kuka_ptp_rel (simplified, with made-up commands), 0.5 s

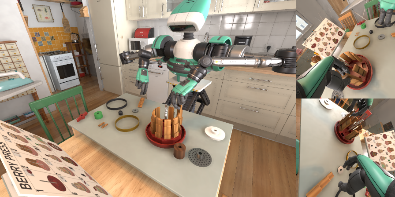R joints 71 54 -66 138 62 -86 20, 359 -105 240, 5 -32 -95, 59 77 -23, 44, tips 15 17 124, 24 76 125, 6 77 125, -10 40 66, -21 39 59. L joints 112 82 -106 138 72 -59 36, 401 199 261, -1 2 -100, -90 43 2, 4, tips 15 -34 123, 23 -53 124, 5 -53 125, -10 -43 56, -22 -42 51. Torso joints 280. Base. Camera 902 507 595, -62 -64 -45, -71 71 -3

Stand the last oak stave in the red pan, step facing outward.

R: PTP_REL {A1 -8.55, A2 14.24, A3 3.06, A4 -4.06, A5 26.93, A6 15.41, A7 -50.95}
R: GRIP(44.2)
L: PTP_REL {A1 -0.09, A2 -0.07, A3 -0.05, A4 -0.08, A5 -0.10, A6 0.09, A7 0.02}
L: GRIP(0.0)
